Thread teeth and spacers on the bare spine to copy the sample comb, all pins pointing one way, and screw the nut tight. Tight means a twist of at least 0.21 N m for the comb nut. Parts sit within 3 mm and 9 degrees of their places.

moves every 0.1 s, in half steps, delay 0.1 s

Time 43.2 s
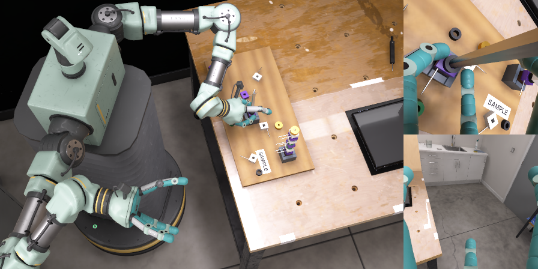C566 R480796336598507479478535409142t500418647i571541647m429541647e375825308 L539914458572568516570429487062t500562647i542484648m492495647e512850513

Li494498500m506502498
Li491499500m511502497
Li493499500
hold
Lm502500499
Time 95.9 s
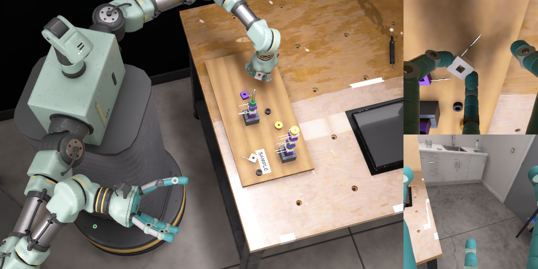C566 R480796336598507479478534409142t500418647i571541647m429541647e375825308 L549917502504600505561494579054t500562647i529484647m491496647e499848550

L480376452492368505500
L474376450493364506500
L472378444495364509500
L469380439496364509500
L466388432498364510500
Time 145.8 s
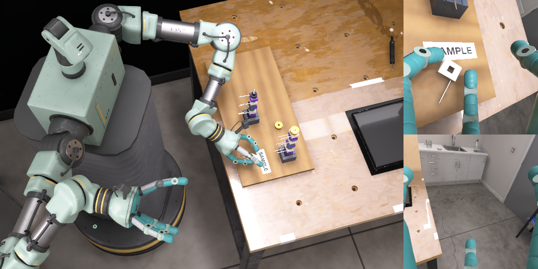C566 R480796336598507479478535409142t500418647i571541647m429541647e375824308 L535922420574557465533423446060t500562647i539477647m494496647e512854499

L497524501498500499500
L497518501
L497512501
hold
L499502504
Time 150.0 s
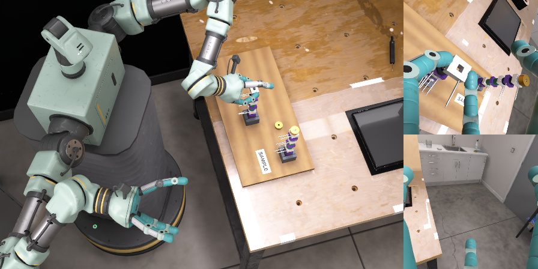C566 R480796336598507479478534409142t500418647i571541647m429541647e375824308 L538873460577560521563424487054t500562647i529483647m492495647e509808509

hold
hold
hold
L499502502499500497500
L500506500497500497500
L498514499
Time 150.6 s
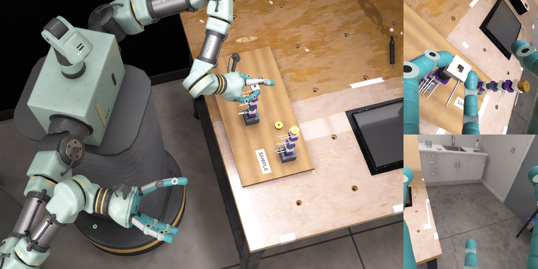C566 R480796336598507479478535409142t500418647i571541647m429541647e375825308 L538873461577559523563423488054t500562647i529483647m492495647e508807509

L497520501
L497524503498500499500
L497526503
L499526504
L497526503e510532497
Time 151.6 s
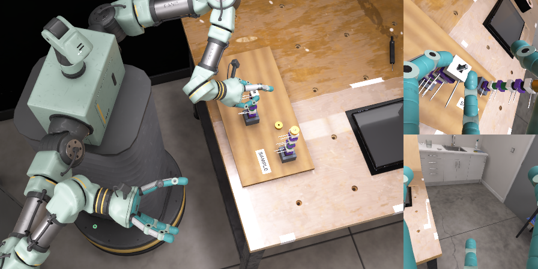C566 R480796336598507479478534409142t500418647i571541647m429541647e375825308 L538882461578559522562422490054t500562647i530483647m492495647e511815508

hold
hold
Li512493500m502501499
Li514492500m503502499
Li514492500m504502499
Lm502501499
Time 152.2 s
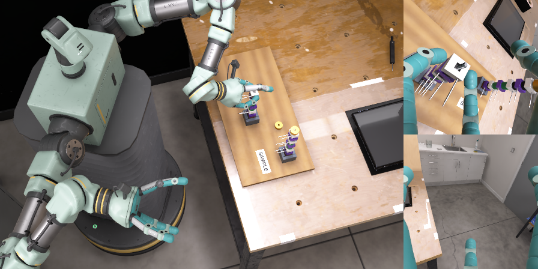C566 R480796336598507479478535409142t500418647i571541647m429541647e375825308 L538882461578559522562422490060t500562647i539478647m494496646e511815508

Li499501500m500499500
Li495503500m498499500
hold
Li496502500
hold
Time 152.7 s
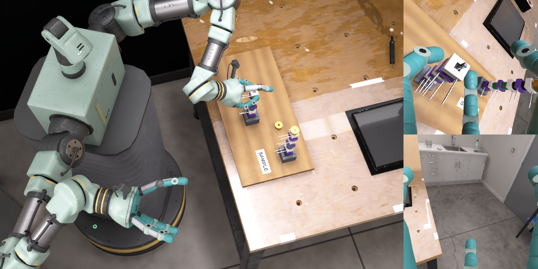C566 R480796336598507479478535409142t500418647i571541647m429541647e375825308 L538882461578559522562422490061t500562647i539478647m493496646e511815508

hold
hold
L498490499t500487500i496502500m474485500
L497482497497498501500t500484500
L493470491484488503500t500485500
L489460485467474509500t500488500
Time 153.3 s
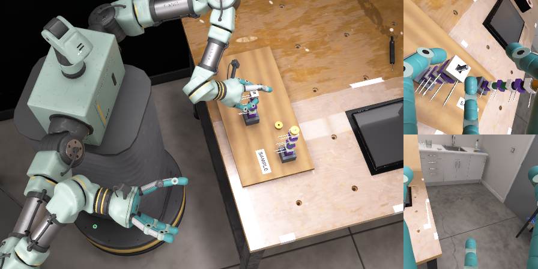C566 R480796336598507479478534409142t500418647i571541647m429541647e375825308 L538881460578559522562422490063t500552647i536479647m478487647e511814508

L495456474448452514500t500499500i496502499m499499499
L505460463430432521500t500495499i488507497m509505497
L528482453422414524500t500498499i498501499m501500500
L549512448417402527500t500491499i494504499m505503499
L564552454421394528500t500497501i506496502m493496502e518562486
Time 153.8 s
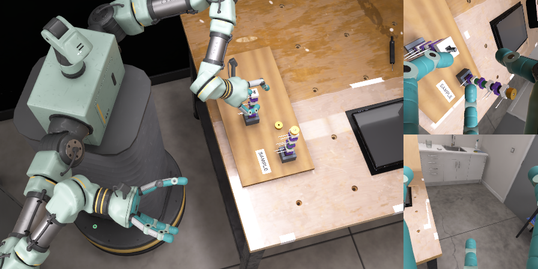C566 R479796336598507479478535409142t500418647i571541647m429541647e375825308 L538875455564573523564432536054t500542646i527484645m473484645e509808508

L573582465424388527500i505497501
L572608480433386526500t500501500m494497501
L569620494440384524500
L563628509448384525500
L557632519453388527500
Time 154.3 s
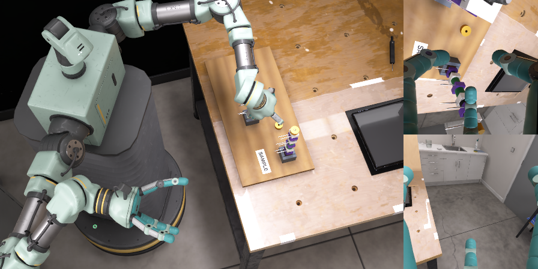C566 R480796336598507479478535409142t500418647i571541647m429541647e375824308 L551891448533593518520475595061t500539646i533481647m466481647e513822504

L549630534460394528500
L542624541467404526500
L533604544472420524500
L524584539480438520500
L514552526487460512500
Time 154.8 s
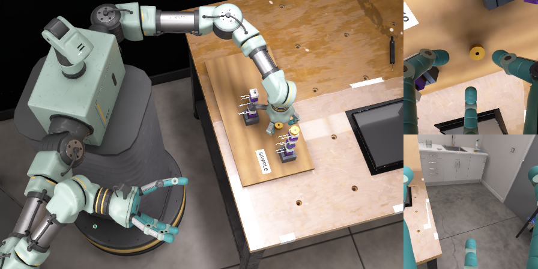C566 R480796336598507479478534409142t500418647i571541647m429541647e375825308 L560916452506600505455498589061t500539646i533480646m466481647e514841504

L505526515
L500508506
hold
hold
hold
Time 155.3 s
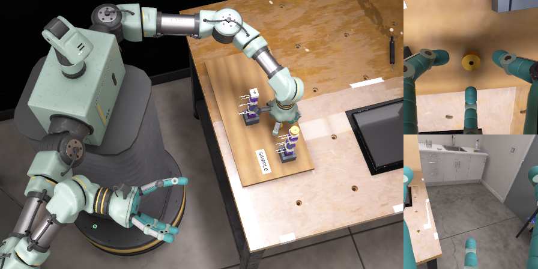C566 R480796336598507479478535409142t500418647i571541647m429541647e375825308 L562923455500600500440500580061t500539646i533480646m466481647e513846504

L497510503t500497500i497502500m504502500
L497520503t500490500i496503500m509505500
L495526502m504502500
L497524503t500496500i496502500m504502500
L497518503t500498500i496502500m503502500
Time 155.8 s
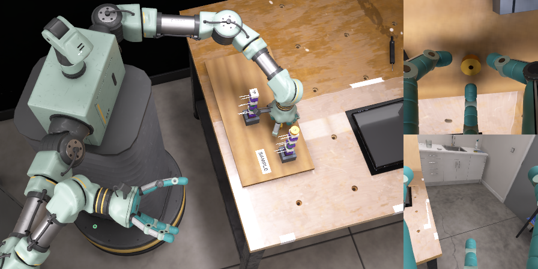C566 R480796336598507479478534409142t500418647i571541647m429541647e375825308 L562926455500600500440500580049t500530646i530483646m472484647e513848504

L499512504i496502500
Lt500497499i497502499m503502499
Lt500492498i491505497m509505497
L497498501t500499500i497501499m503501499
Lt500496499i493504498m507504498
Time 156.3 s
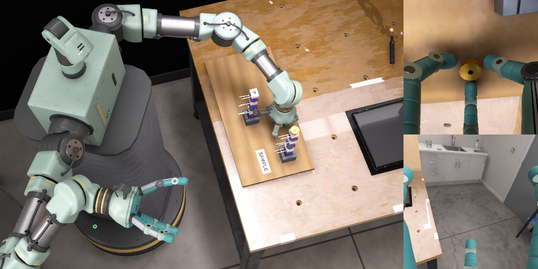C566 R480796336598507479478535409142t500418647i571541647m429541647e375825308 L562928456500600500440500580035t500525645i523487645m478487645e513850504

Lt500504502i503498502m496498502
hold
Lt500499501i500500502m500500502
Lt500489500i492505501m508505501
Lt500493498i492505497m509505497
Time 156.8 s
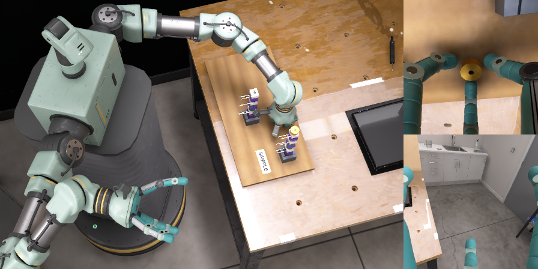C566 R480796336598507479478535409142t500418647i571541647m429541647e375825308 L562928455500600500440500580037t500526647i523486647m477487647e513850503

Lt500498500i498501500m503501500
Lt500499500i499501500m502501500
Lt500488496i486508494m514508494
Lt500477489i473516483m527516483
Lt500473483i466519474m533519473
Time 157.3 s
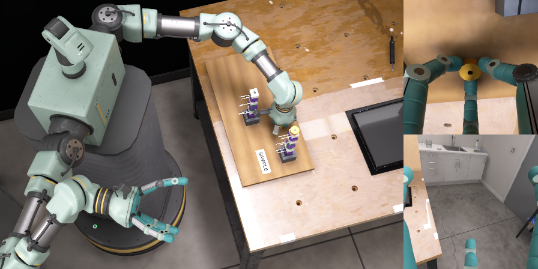C566 R480796336598507479478534409142t500418647i571541647m429541647e375825308 L562928455500600500440500580022t500519646i517490646m484491646e513850503

Lt500476486i469518477m530516477
Lt500479488i472517480m527514480
Lt500481489i473517481m527512482
Lt500481490m527509483
Li473518481
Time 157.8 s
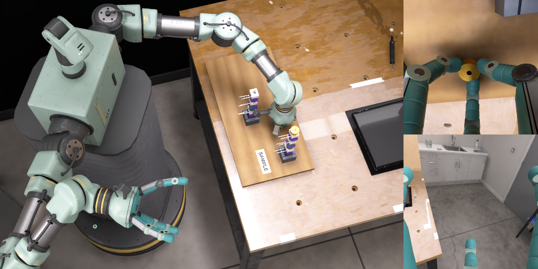C566 R480796336598507479478534409142t500418647i571541647m429541647e375825308 L562928455500600500440500580019t500517645i516489646m485495645e513850503

Lm528509483
hold
hold
L497488503m527508484
L497478503500496500500
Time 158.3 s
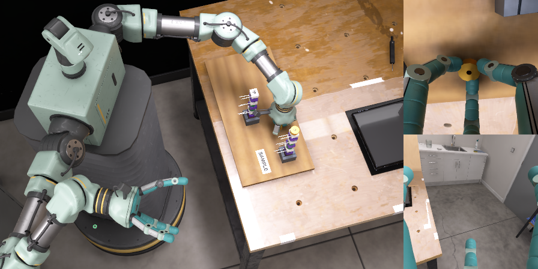C566 R480796336598507479478535409142t500418647i571541647m429541647e375825308 L562928455500600500440500580019t500517645i517490646m485494645e513850503

L495458502500478500500
L492438504500454500500
L488412504502422501500t500482490i473518480m527507484
L483388504504396501500e503410503
L477370504504376501500e498388506
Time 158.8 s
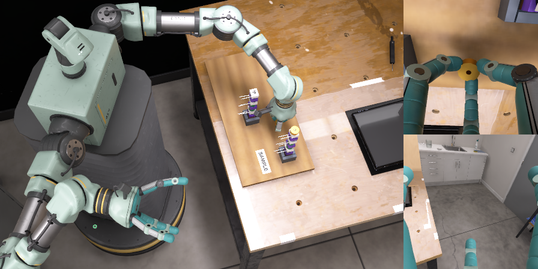C566 R480796336598507479478534409142t500418647i571541647m429541647e375825308 L561918456500600501421499562019t500517645i518490646m486493645e514844505

L469360508506364502500
L459358517504358501500i469516480m524509485
L450360524504356501500
L443364532503354499500i468514479m523511485
L435374536501354498500
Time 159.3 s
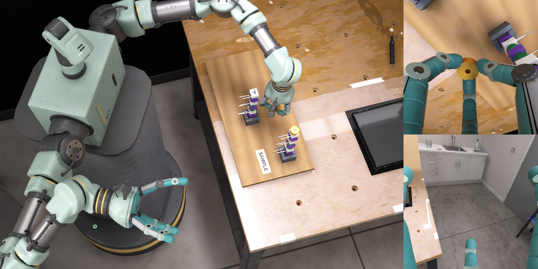C566 R480796336598507479478535409142t500418647i571541647m429541647e375824308 L554892457498600502403499476019t500516645i520492647m488491645e512820509

L427394535499358497500e456390548
L422416531499366497500e455404545
L426446526499384497500
L435470518499406497500t501482491i467514478m523510485
L456486514501438498500
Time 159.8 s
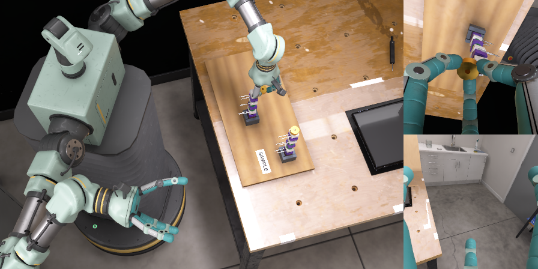C566 R480795336598507479478534409142t500418647i571541647m429541647e375825308 L541874463500600500458500409019t500516645i520491647m488491645e503798519

L476494508500466500500
Lt501484491m523510486
hold
Lt501485492i469515479m523509487
hold
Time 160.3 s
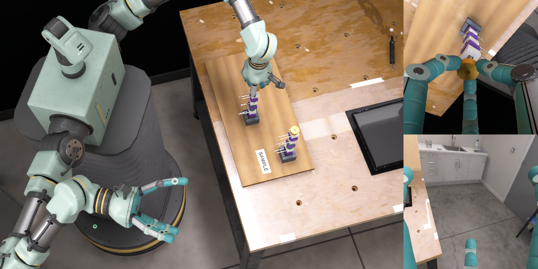C566 R480796336598507479478535409142t500418647i571541647m429541647e375825308 L537874464500600500478500402019t500515645i519489647m487491645e500793520

Lt501486493i470515480m523509487
L495500502t501486493
L495506502t501486493i470514480m522508487
L495510502t501487493
L497512503t501487494
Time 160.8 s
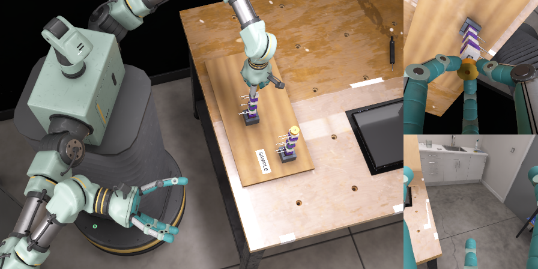C566 R480796336598507479478534409142t500418647i571541647m429541647e375825308 L536874464500600500478500403019t500516645i518489646m486491645e500793520

L497508503t501487494i471514481m522507488
Lt501487494
Lt501487493
Lt501487493m522506488
Lt501488494i472514482m521506489
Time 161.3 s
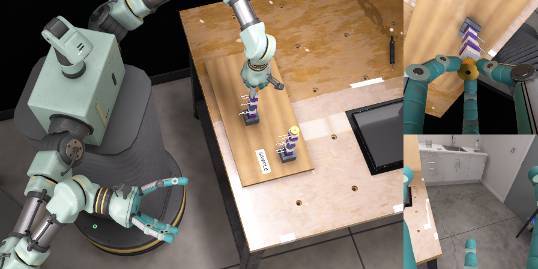C566 R480796336598507479478534409142t500418647i571541647m429541647e375825308 L536876464500600500478500403020t500516645i518489646m486492646e500794520

Lt501488494
L499500502t501488494
L499508502t501488494m521505489
L499514502t501489494
L497516503t501489494
L497512503t501489494
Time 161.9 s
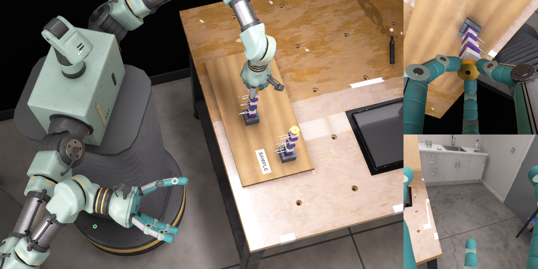C566 R480796336598507479478535409142t500418647i571541647m429541647e375825308 L536877464500600500478500403020t500516645i518489646m486491646e501794520

L497506503499508497500t501489495
L497502503498522499500t501488494i472514481m522505488
L497502503500546500500t501487494i471515481
L499502504500572500500t501487494
L499502504500604500500t501487494m523505488
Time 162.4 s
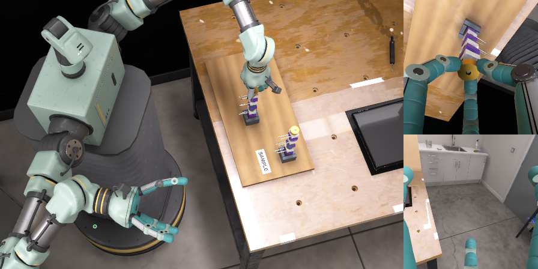C566 R479796336598507479478535409142t500418647i571541647m429541647e375825308 L536879464500600500465500406020t500516645i518489646m486492646e502796521

L499502504500630500500t502487494
L499502504500648500500t502488494
L499502504500656500500t502488494i472515481m522504488
L499502502500660500500t502488494m522504489
L499502502500660500500t502489494
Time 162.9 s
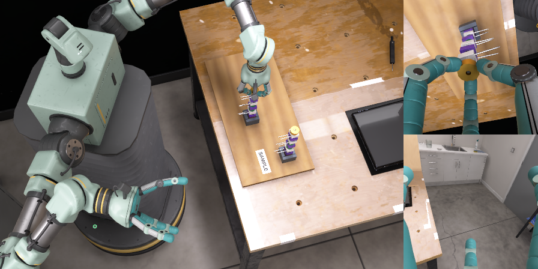C566 R480796336598507479478534409142t500418647i571541647m429541647e375825308 L536879464501600500405501468020t500516645i517489646m485492646e504804525

L497502501500660500500t502489494
L497502503500660500500t502489494
L497502503500660500500t502488494i472516480m523504488
L497502503502660501500t502487494i471516480m524504488
L497502503502660501500t502487494i471517479m525504487
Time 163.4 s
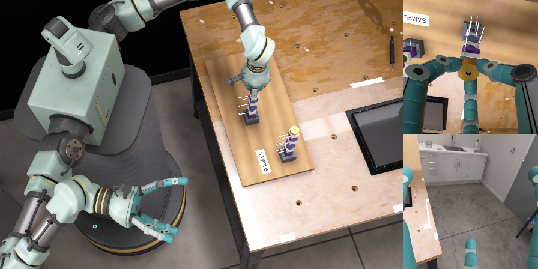C566 R480796336598507479478535409142t500418647i571541647m429541647e375825308 L536879464501600499426501567020t500516645i517489646m485492646e507815528

L497502503502660501500t502487494
L497502503499660502500t502487494
L497502503499660502500t502488494m524504488e510562495
Re502498501 L497502503499660502500t502488494i471516480
L496502505500660500500t502488494m524503488
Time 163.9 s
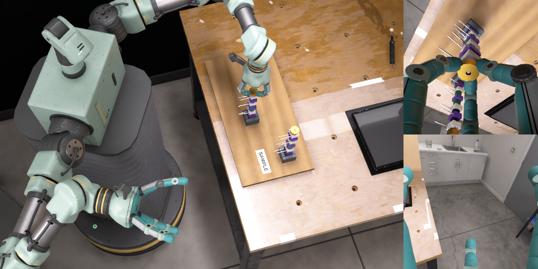C566 R480796336598507479478535409142t500418647i571541647m429541647e375825308 L536879463500600500523500597020t500516645i517489646m486491646e509825529

L496502505500660500500t502488494
L496502505500660500500t502488494e509562486
L495502502500660500500t502488494i472516480m523503488
L497502503500662500500t502488494
L497502503500662500500t502489494
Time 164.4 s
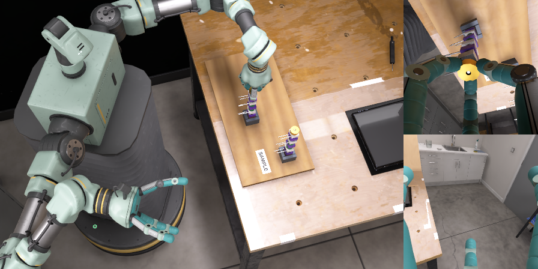C566 R480796336598507479478535409142t500418647i571541647m429541647e376825308 L536879464500600500596500528020t500516645i517489646m486491646e510835527

L497502503500660500500t502488494
L497502503501658498500t502488494i471516480e502540484
Re495494502 L499502504500656500500t502487494i470516479m525503488e502526490
L499502504500654500500t502487494m525503487e501516492
L499502504500652500500t502487494e501508496
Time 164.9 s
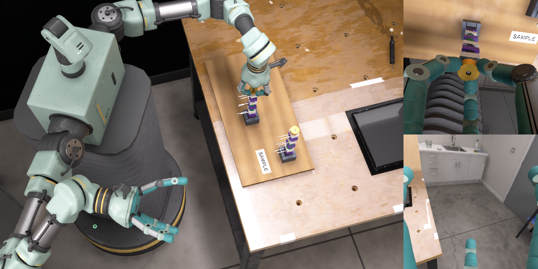C566 R480796336598507479478534409142t500418647i571541647m429541647e376825308 L536879464500600500571500430020t500516645i517489646m486491646e511843525

L499502504500652500500t502487494e501506498
L499502504500652500500t502488494m524503488
L497502503500654500500t502488494
L497502503500654500500t502488494
L497502501500624500500t502488494
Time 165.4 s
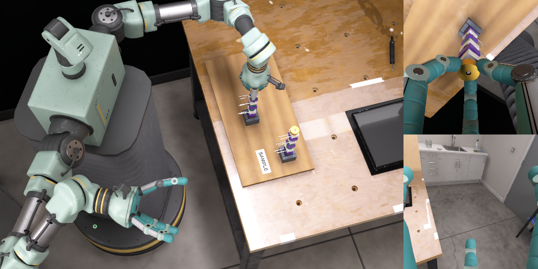C566 R480796336598507479478535409142t500418647i571541647m429541647e375824308 L536879464500600500478500403020t500516645i517489646m486491646e511845524

L499502502500580500500t502488494
Lt502488494
Lt502488494
Lt502488494
Lt502488494
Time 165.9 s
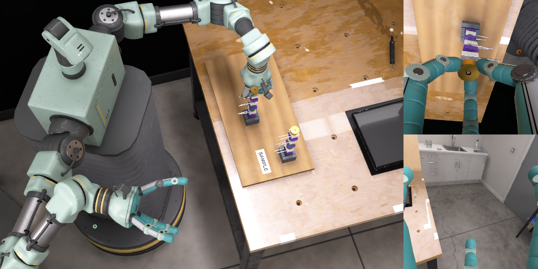C566 R480796336598507479478535409142t500418647i571541647m429541647e375824308 L536879464501600500437500422020t500516645i517489646m486491646e511849523

Lt502489495i473515482m520506489
L499500504500498500500t501495498i487507493m510502496
L503498503500496500500t500501500i500500501m500499500
L505496504500486500500t500502500i501499500m499499500
L503498503500470500500t500503500i502499500m498498500
L501498503500434500500t500504500i503498499m497498500
L499496504500396500500t500506500i504498500m494496500
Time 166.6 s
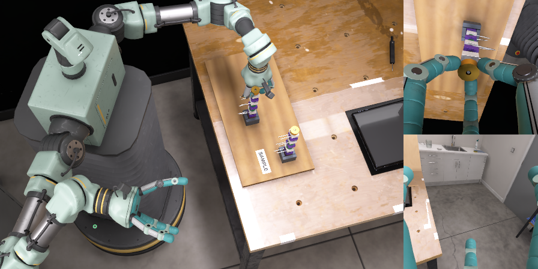C566 R480796336598507479478535409142t500418647i571541647m429541647e375824308 L537879464500600500442501419025t500519646i520488646m483491646e511848523

L499496504498364499500
L499496504498348499500t500504501i501500501
L499496504498340499500
L499496504500338500500m499500501
L499498504500338500500
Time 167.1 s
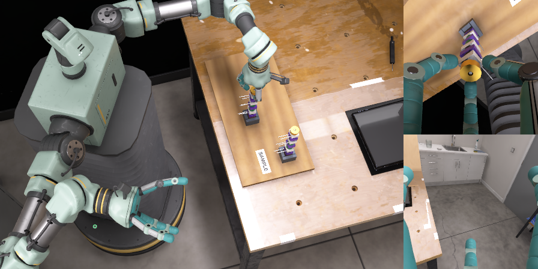C566 R480796336598507479478534409142t500418647i571541647m429541647e375824308 L537879464500600500522500402036t500526646i523487647m478487646e511840526

L499498502500338500500t500501500
L497498501500338500500
L499496504500338500500
L499496504500338500500e494460504
L499496504501342498500
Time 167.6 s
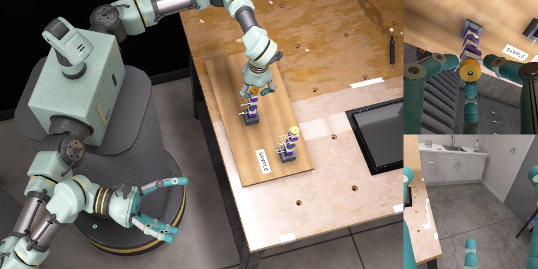C566 R480796336598507479478535409142t500418647i571541647m429541647e375825308 L537879464499600501593501464037t500527646i522487647m477487647e509828528

L499498504500342500500
L497498503500342500500
L497498501500338500500
L497496501500338500500
L499496504500338500500
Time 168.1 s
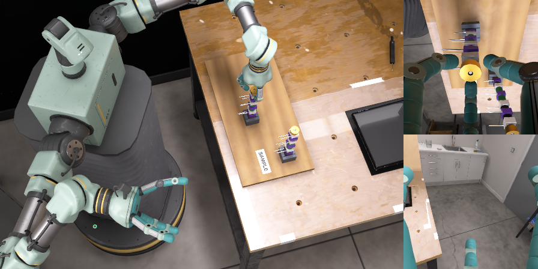C566 R480796336598507479478534409142t500418647i571541647m429541647e375825308 L537879464499600500569500573037t500527646i522487647m477487647e508820528

L499496504500338500500
L499498504500338500500
L499498502500338500500
L499498504501336498500
L499496504501336498500
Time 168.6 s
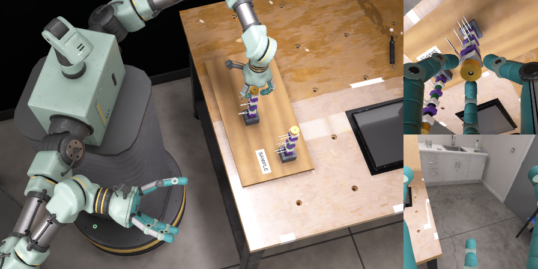C566 R480796336598507479478535409142t500418647i571541647m429541647e375825308 L537879464499600500467500594037t500527646i522487647m477487647e506809526

L497496503500336500500
L499496504500338500500
L499496504500338500500
L499496504500338500500
L499498504500368500500
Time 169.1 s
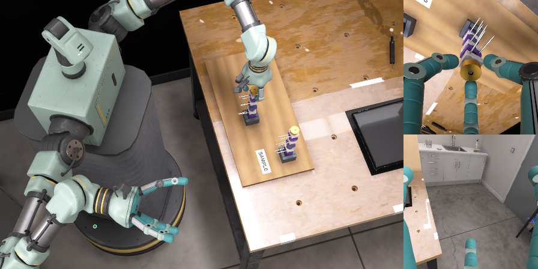C566 R480796336598507479478535409142t500418647i571541647m429541647e375825308 L537878464500600500401500514037t500527646i522487647m477487647e502799522

L499498502498414499500
hold
hold
hold
hold
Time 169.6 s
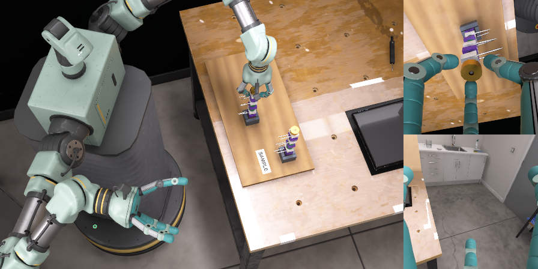C566 R480796336598507479478535409142t500418647i571541647m429541647e375825308 L537878464500600500410500456037t500527646i522487647m477487647e500793518

Lt500499500i499501500m502501500
L497498503500502500500t500491500i495503500m505503500
L497498503500504500500t500490500e507512503
L497498503500510500500t500495500i495503500m505503500e510518508
L499498504500516500500t500496500i495503500m505503500e514526514
L499500504500534500500t500493496i489506494m511506494e518540520
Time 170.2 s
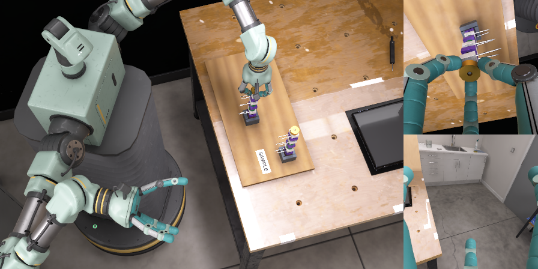C566 R480796336598507479478535409142t500418647i571541647m429541647e375825308 L537878464500600500409500458025t500519647i518489647m481489647e500794519

L499500504500556500500t500484492i480511488m521511488
L499500504500590500500t500482490i478513486m523512485
L499498504501620498500t500484492i481511488m521511487
L499498504500642500500t500484492i481511488m522512487
L499498504498654499500m522512486
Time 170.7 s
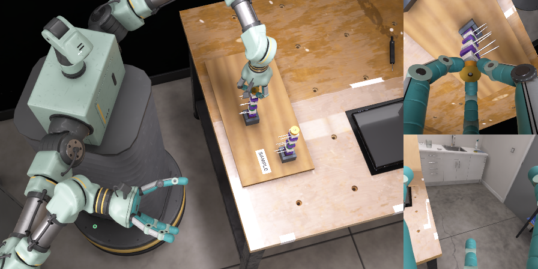C566 R480796336598507479478534409142t500418647i571541647m429541647e376825308 L537879464500600500400500499020t500517646i516491646m483491646e503801524

L499498502500658500500i480512488m523512486
L499498502498658499500
L497498501500658500500t500483491i480512487
L497498503500658500500
L499498504500660500500
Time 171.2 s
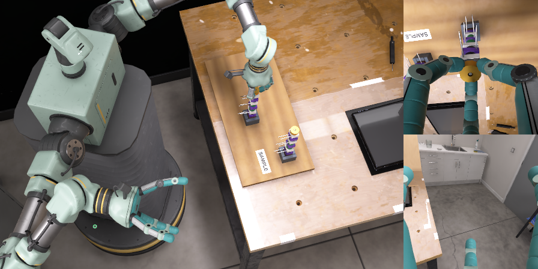C566 R480796336598507479478534409142t500418647i571541647m429541647e376825308 L537879464500600500449500586020t500517646i516492646m483491646e506812527

L499498502498660499500
L499498502498660499500
L499498502498658499500
L497498503500656500500m523513485
L497498503501656498500
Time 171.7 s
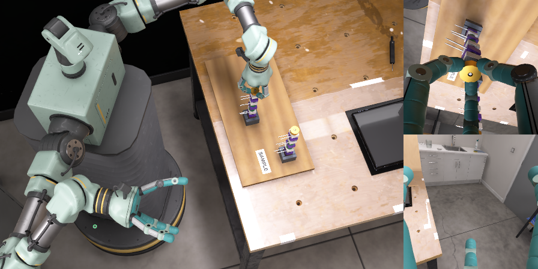C566 R480796336598507479478535409142t500418647i571541647m429541647e376825308 L537879464500600499551501586020t500517646i516492646m483491646e508823529

L497498503501656498500
L497498501500658500500
L497498501500658500500
L499498502500658500500
L499498504500658500500
